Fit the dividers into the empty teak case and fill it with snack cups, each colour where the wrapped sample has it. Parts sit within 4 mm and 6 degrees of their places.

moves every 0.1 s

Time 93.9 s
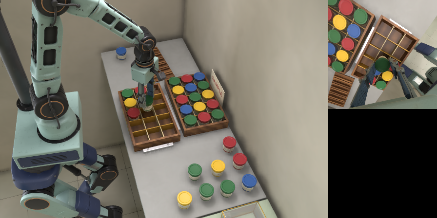C549 R486754481501600500452500412048e429624451

hold
R500511499
R500522498501500500500
R501526499
R500524499
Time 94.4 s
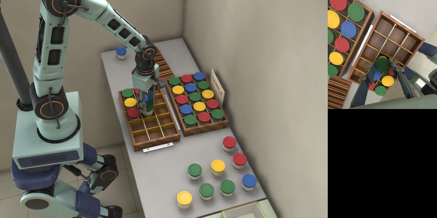C549 R486763481500600501452501412048e434626453

R499519500
R499513500
R500506500
R500502500
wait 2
R500501500500500500513
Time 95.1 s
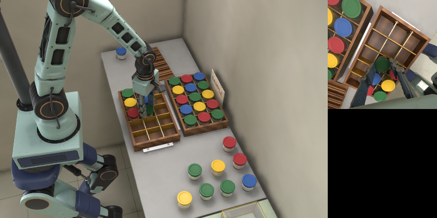C549 R486768481501600501452501412048e439628455

hold
hold
hold
R501492499
R502479497
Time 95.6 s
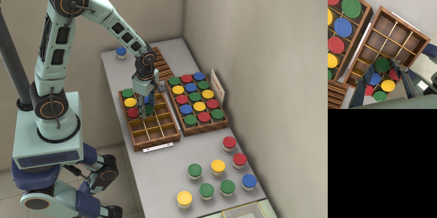C549 R486768481501600501452501412061e438627455

R507475490
R514482479
R521491469
R525496462
R527499459
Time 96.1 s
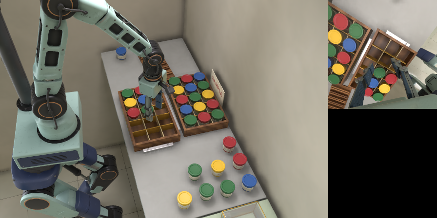C549 R494758468501600501452501412061e435626449

R527501458
R527501458e517506487
R527500458
R528500458
R528500458
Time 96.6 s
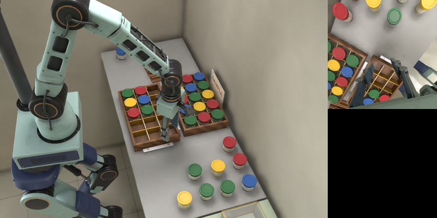C549 R509759444500600501452501412061e445629442

R527500459
R527500458
R527501459
R527502458
R524505463
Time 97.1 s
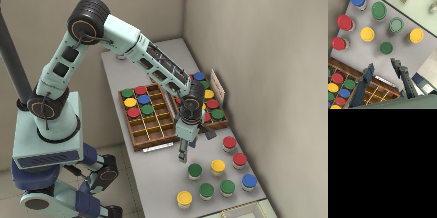C549 R523759423500600501452501412061e456635434

R518509472
R511509483499501499500
R505505493
hold
hold
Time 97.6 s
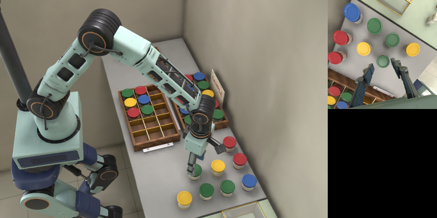C549 R529762412500600500452500413061e461639431

hold
hold
R499508499
R498517498
R499519498
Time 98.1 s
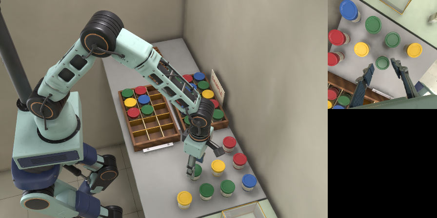C549 R529767411501600500452500413061e463641430

R500515500
R499508500
R499503500
hold
hold
R500500500500500500484
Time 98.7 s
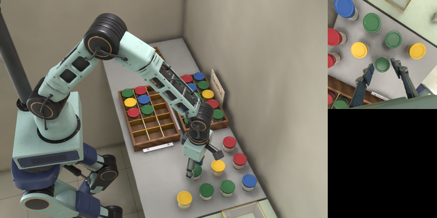C549 R529770411501600500452500413061e465642430

hold
hold
hold
hold
hold
R500490500500500500496
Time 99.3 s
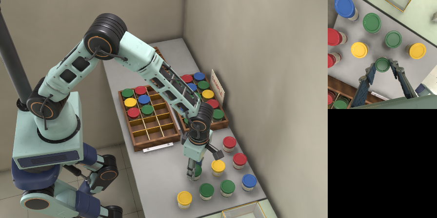C549 R529770411501600500452500413047e465642430

R500474500
R499464504
R496464511
R492473522
R486487536
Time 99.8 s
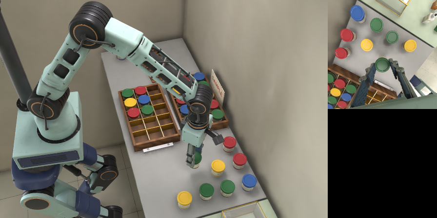C549 R527754416501600500451501413047e455635434

R482497545
R481500549
R481500548
R480500548
R480500549
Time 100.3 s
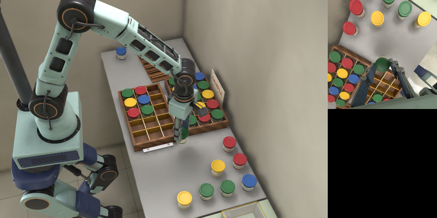C549 R517753443501600500451500413047e446630443

R481500549
R481500549500500501500
R480500548
R480501549
R481500548
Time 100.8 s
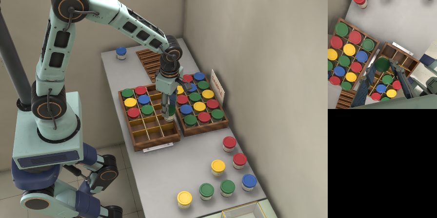C549 R506754471501600499451500413047e441628451

R481500548
R480500549
R482501544
R485500537
R491500524
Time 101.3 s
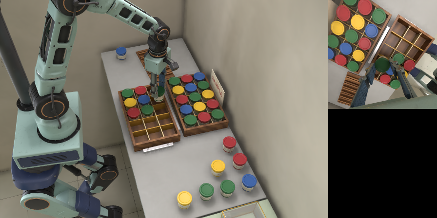C549 R497754495501600499451500413047e439628458

R496500511
hold
hold
R500511500
R500523501501500500500
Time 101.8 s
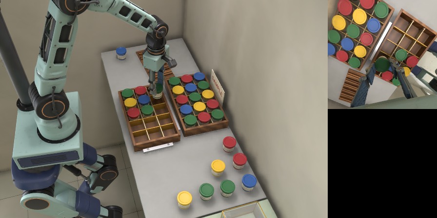C549 R496754498501600500451501413047e440629460

R501527501
R500525500
R499520500
R500513500
R500507500
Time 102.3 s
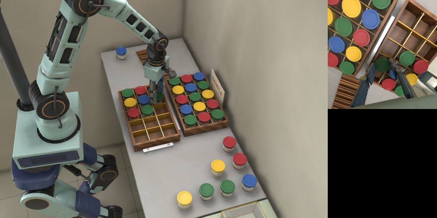C549 R496768498500600501452501413047e447633463

R500502500
hold
hold
R500501500500500500514
hold
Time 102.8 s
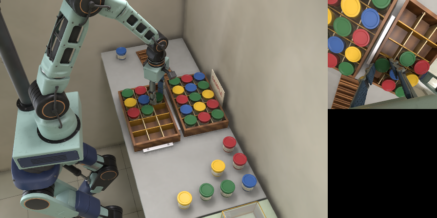C549 R496768498501600501451501413054e447633464

hold
hold
R501492499
R503478497
R508474488
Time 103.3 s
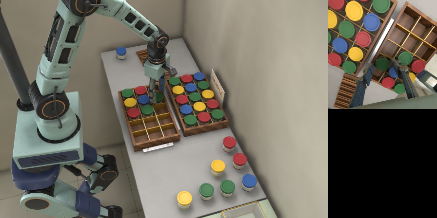C549 R497762497501600501452501412061e445632462

R516481476
R524491466
R528497460
R529500457
R530501456e515505483
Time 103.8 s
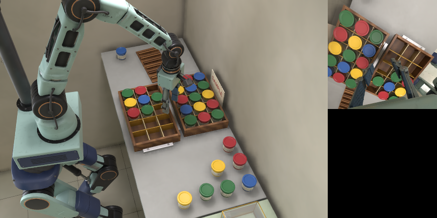C549 R509759479500600501451501413061e447631454

R529501456
R529500457
R530500457
R530500456
R530500456499499499500
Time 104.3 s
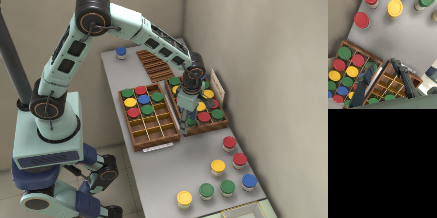C549 R527759452500600501452501412061e456635445

R529500457
R530501457
R530501457
R530501457
R530501456
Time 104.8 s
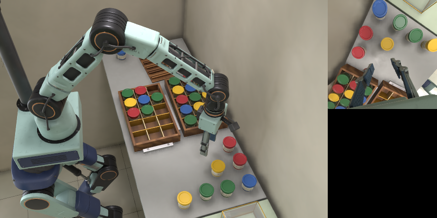C549 R543759428500600500452500412061e466643436

R526505461
R520509470
R512509482
R505505493
R501501499
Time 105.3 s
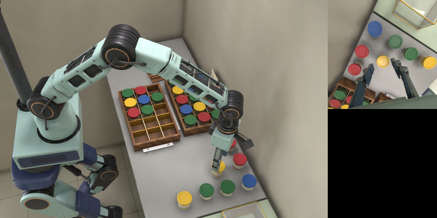C549 R550762416500600500452500412061e474650430

hold
hold
hold
R499508499
R499517498
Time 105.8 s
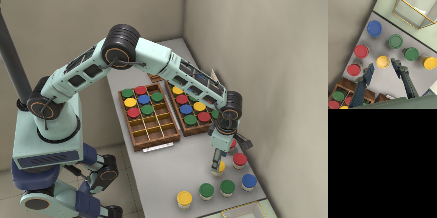C549 R550764416500600500452500412061e474651430

R499519498
R499516499
R500508500
hold
hold
R500500500500500500484
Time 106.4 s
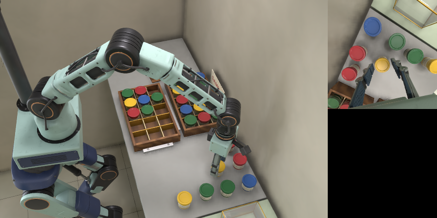C549 R550770415501600500452500412061e476653429

hold
hold
hold
R500497500500500500495
R500482500
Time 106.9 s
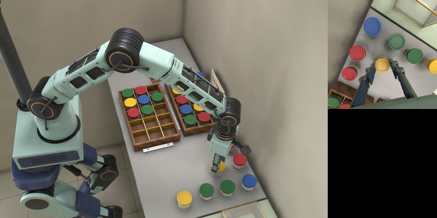C549 R550769415500600500452500412047e476653429

R499466501
R495462507
R489468516
R480481529
R472494539
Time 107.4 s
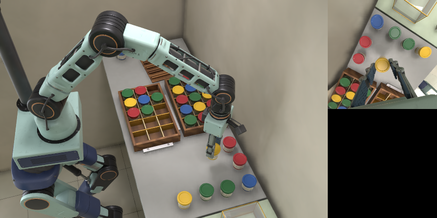C549 R543753425501600500452500412047e467643434

R468500543
R467500544
R467500545
R467500544
R467500543
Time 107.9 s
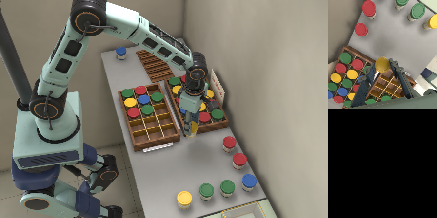C549 R525754450501600500452500412047e454634444

R467500544
R468500543
R468500544
R468500544
R468501543500500501500
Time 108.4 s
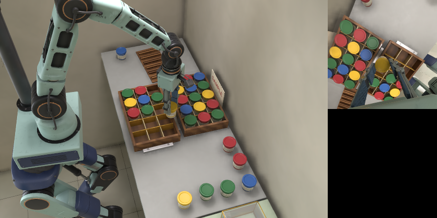C549 R507754475501600500452500412047e443629451

R472500537
R479500529
R488500516
R496500505
hold
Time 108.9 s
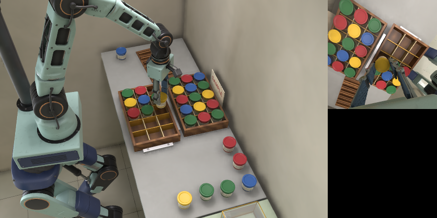C549 R500754485501600500452500412047e439628454

hold
R500511499
R500523498501500500500
R501527499
R500524499
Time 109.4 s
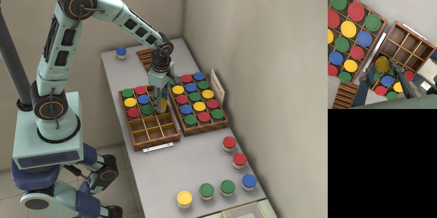C549 R500762484500600501452501412047e444630456

R500519500
R500514500e511505500
R499507500
hold
hold
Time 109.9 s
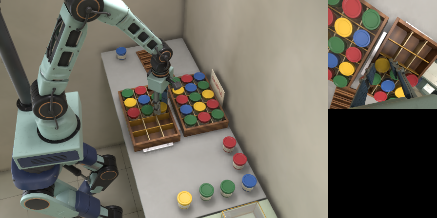C549 R500768485501600501452501412047e448632456

R500501500500500501514
hold
hold
hold
R500497499
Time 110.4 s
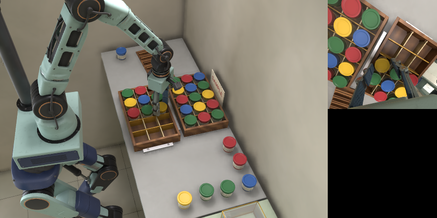C549 R500768484500600501452501412061e449632456

R502485498500499500500
R507474496500498499500
R519478489500496498500
R531487481499493498500
R540495474499491497500
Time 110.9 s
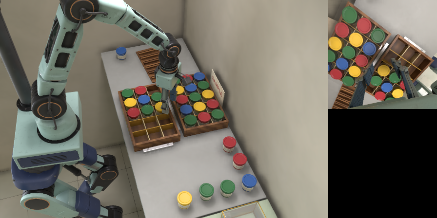C549 R508759479502600500458501409061e446630453

R543499472499490497500
R544500471499490496500
R545501471499490496500
R545500470499489496500
R545500470499489495500
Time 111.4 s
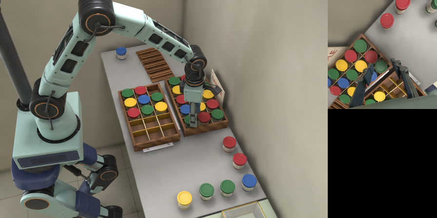C549 R534759461509600500479502402061e458636447

R545500471499490495500
R545500472499490495500
R545501471499490496500
R543503472499490496500
R535507477499492496500
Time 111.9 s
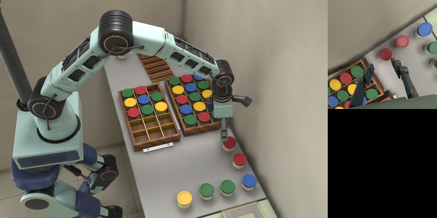C549 R558760445515599500499501400061e470646439

R525510484499494496500
R513507492
hold
R500500501
hold
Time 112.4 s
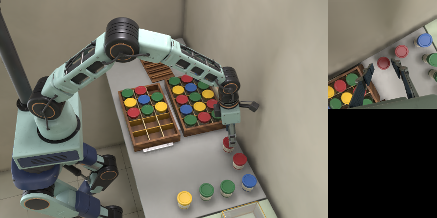C549 R563762442518598500502500400061e474650436

R500502500
R499508499
R499516498
R499518498
R499515500
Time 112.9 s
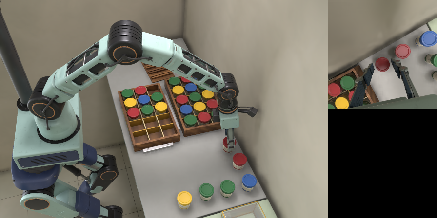C549 R563769441518598500502500400061e476652436

R500509500
hold
hold
hold
R500500501500500500484
hold
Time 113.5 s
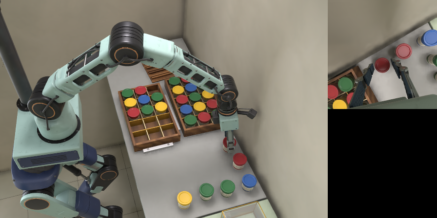C549 R563770442518598500502500400059e477653436

hold
hold
R500491500500500500496
R500475500
R497464501500501500500
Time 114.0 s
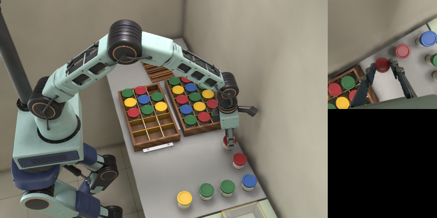C549 R563765442518598500502500400047e475651436

R491464504500502500500
R480474510500505500500
R467487516500508501500
R458496520500510501500
R455499521500511501500
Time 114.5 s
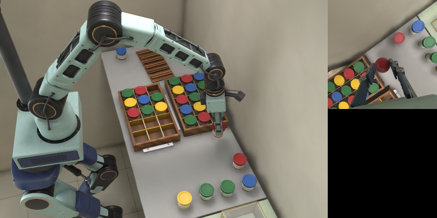C549 R549754448518598499491500400047e462639441

R454500522500512501500
R454501522500512501500
R454501522500511501500
R454500522500511501500
R454500523500511501500
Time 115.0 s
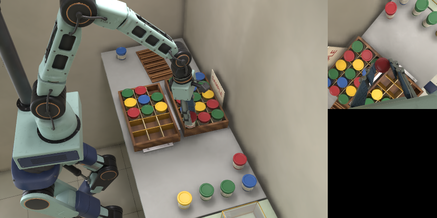C549 R524754461518598495469501405047e445629449

R454500523499512501500
R457500521500511501500
R465500517500509501500
R477501510500506501500
R490501504
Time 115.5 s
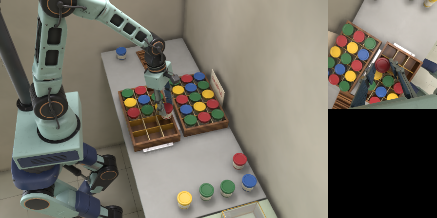C549 R504754471517598491452500412047e432626452

hold
hold
hold
R499511501501500501500
R499522501
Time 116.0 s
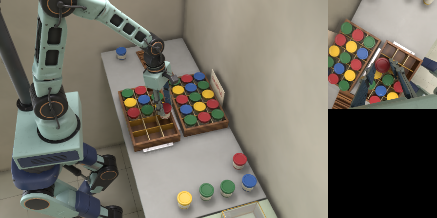C549 R503754471516598492452500412047e434626452

R500527500
R500524500
R500518500
R500513500
R499507500
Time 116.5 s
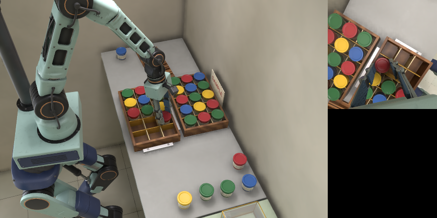C549 R503767471515599492452500412047e442629456

hold
hold
R500500500500500500514
hold
hold
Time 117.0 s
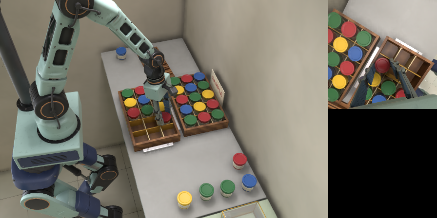C549 R503768472516598492452501412055e442629456

hold
hold
hold
R501493499
R502479496
R506474487501500501500
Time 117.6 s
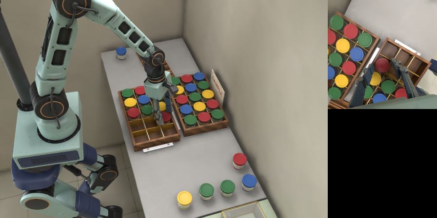C549 R503766471516598492452501412061e439628454

R512482474501500502500
R518492463501500502500
R521497456501500503500
R521500453501500503500e516505481
R522501453501500502500
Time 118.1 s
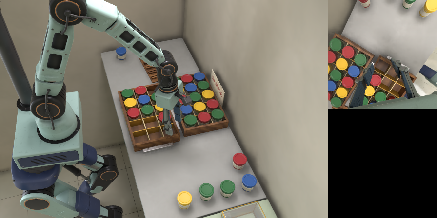C549 R512759451511599495452501412061e442628446

R522500451501501502500
R522500453501500502500
R522500452501500502500
R522500453501500502500
R522500453501500502500
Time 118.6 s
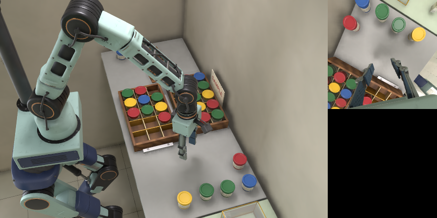C549 R524759424506600498452501412061e452633435

R522501452501500503500
R522501452
R522502452501500502500
R519504458
R515509467500501501500
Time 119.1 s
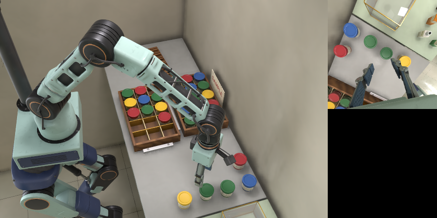C549 R536760398501600500452501412061e464643422

R510509480
R505505493500500500500
hold
hold
R499500500
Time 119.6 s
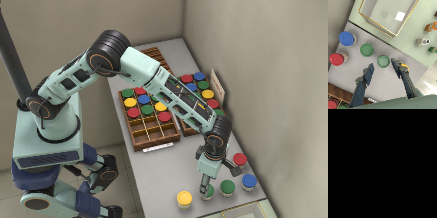C549 R538762393500600500452501412061e467647419

hold
R500501500
R499508499
R498516497
R499519497
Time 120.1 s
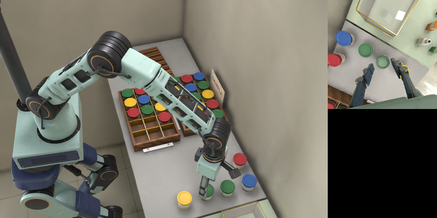C549 R537766392500600500452500412061e468648419

R500516499
R500509500
hold
hold
hold
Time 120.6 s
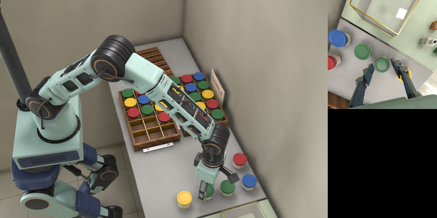C549 R537770392500600500452500412061e470650418

R500500500500500500484
hold
hold
hold
R500500500500500500495
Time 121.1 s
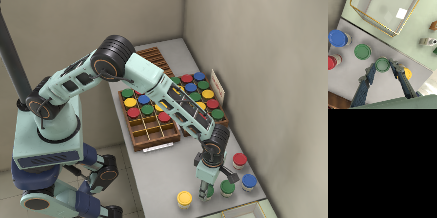C549 R537770392500600500452500412048e470650418

hold
R500490500
R500474500
R497463503
R492464508
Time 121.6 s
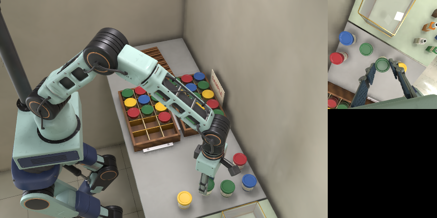C549 R537760392501600500452501412048e466646420

R484474517
R473487528
R465496535
R463499537
R462500538500500501500
